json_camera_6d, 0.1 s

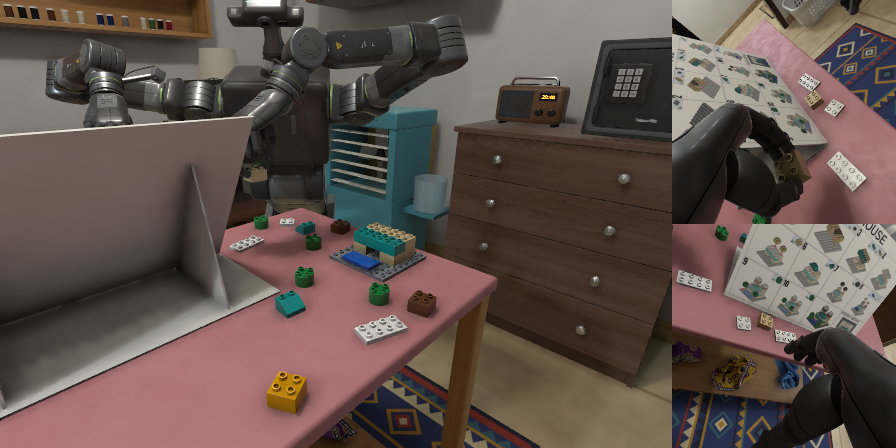R -429 -124 780, -1 93 36, 42 33 -85, 96, tips 15 -12 123, 21 106 124, 4 106 125, -13 107 122, -28 104 102. L -149 -101 692, -1 93 36, 78 -22 59, 25, tips 15 -26 124, 23 -66 125, 5 -66 125, -10 -43 56, -22 -42 51. Base. Camera 317, 0 -93 -36
{"right": {"position": [-0.429, -0.124, 0.780], "rotation": [0.910, -0.145, 0.390, 0.416, 0.332, -0.847], "gripper": 0.096, "thumb": [0.015, -0.012, 0.123], "index": [0.021, 0.106, 0.124], "middle": [0.004, 0.106, 0.125], "ring": [-0.013, 0.107, 0.122], "little": [-0.028, 0.104, 0.102]}, "left": {"position": [-0.149, -0.101, 0.692], "rotation": [-0.626, -0.287, 0.725, 0.780, -0.219, 0.586], "gripper": 0.025, "thumb": [0.015, -0.026, 0.124], "index": [0.023, -0.066, 0.125], "middle": [0.005, -0.066, 0.125], "ring": [-0.010, -0.043, 0.056], "little": [-0.022, -0.042, 0.051]}, "base": [0.000, 0.000, 0.000]}

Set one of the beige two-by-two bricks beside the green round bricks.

{"right": {"position": [-0.429, -0.124, 0.780], "rotation": [0.910, -0.144, 0.390, 0.415, 0.332, -0.847], "gripper": 0.096, "thumb": [0.015, -0.012, 0.123], "index": [0.021, 0.106, 0.124], "middle": [0.004, 0.106, 0.125], "ring": [-0.013, 0.107, 0.122], "little": [-0.028, 0.104, 0.102]}, "left": {"position": [-0.105, -0.077, 0.661], "rotation": [-0.629, -0.284, 0.724, 0.778, -0.222, 0.588], "gripper": 0.010, "thumb": [0.019, -0.060, 0.110], "index": [0.021, -0.047, 0.118], "middle": [0.005, -0.048, 0.117], "ring": [-0.010, -0.044, 0.056], "little": [-0.021, -0.042, 0.051]}, "base": [0.000, 0.000, 0.000]}
